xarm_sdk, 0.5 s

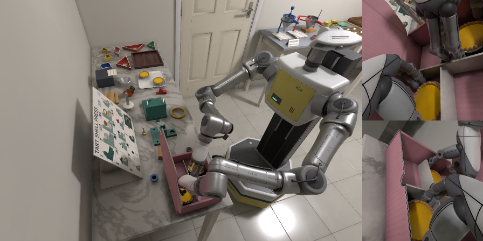R 702 39 833, 12 -13 -98, 75 67 0, 79, tips 11 4 134, 26 99 135, 7 99 135, -11 43 70. L 818 130 833, 17 5 -98, -30 95 0, 82, tips 10 0 134, 25 -98 136, 7 -98 136, -11 -43 70. Base. Camera 1034 428 1680, -36 -59 -73, -87 49 3
right.set_servo_cartesian([701.5, 39.2, 832.9, -180.0, 10.0, 131.7])
right.set_gripper_position(645)
right.move_thumb(10.9, 4.0, 134.1)
right.move_index(26.0, 98.7, 135.4)
right.move_middle(6.8, 98.9, 135.1)
right.move_ring(-10.6, 43.4, 69.8)
left.set_servo_cartesian([817.7, 130.1, 832.8, -179.9, 10.2, -162.5])
left.set_gripper_position(673)
left.move_thumb(10.3, -0.1, 133.7)
left.move_index(25.5, -98.3, 135.9)
left.move_middle(6.9, -98.4, 135.6)
left.move_ring(-10.6, -43.5, 70.0)
base.move(0.0, 0.0, 0.0)

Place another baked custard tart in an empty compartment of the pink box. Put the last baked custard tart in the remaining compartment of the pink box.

right.set_servo_cartesian([702.0, 29.8, 910.9, -180.0, 10.0, 133.2])
right.set_gripper_position(649)
right.move_thumb(11.1, 4.4, 134.1)
right.move_index(25.9, 98.1, 135.4)
right.move_middle(6.8, 99.1, 135.1)
right.move_ring(-10.6, 43.4, 71.1)
left.set_servo_cartesian([806.7, 132.0, 908.5, -179.9, 10.2, -158.5])
left.set_gripper_position(657)
left.move_thumb(10.5, -2.9, 133.7)
left.move_index(25.4, -98.8, 135.9)
left.move_middle(6.9, -98.3, 135.6)
left.move_ring(-10.6, -43.5, 71.2)
base.move(0.0, -0.1, 0.0)
